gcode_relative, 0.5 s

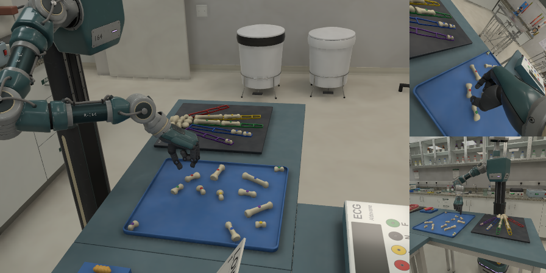R 462 -135 60, 0 1 -100, 79 61 0, 10, tips 15 29 124, 15 65 125, 6 43 74, -10 40 66, -22 39 59. Base. Camera 1037 -984 687, -45 76 -47, 87 48 -6

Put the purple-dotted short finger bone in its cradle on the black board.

G91 G1 X-8.0 Y-139.3 Z-2.0 A-0.1 B0.3 C-25.9 S10.1
